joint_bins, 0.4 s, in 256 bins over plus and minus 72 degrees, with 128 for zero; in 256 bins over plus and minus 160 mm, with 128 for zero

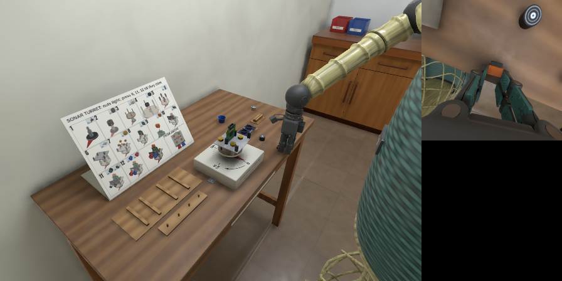R joints 89 80 52 127 64 61 49, 455 -413 20, 0 0 -100, 10 -99 0, 27. Torso joints 839. Base. Camera 238 427 648, 47 -65 -59, -81 -58 0

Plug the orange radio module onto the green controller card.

129 128 128 128 129 129 128 0 128 128 128 128
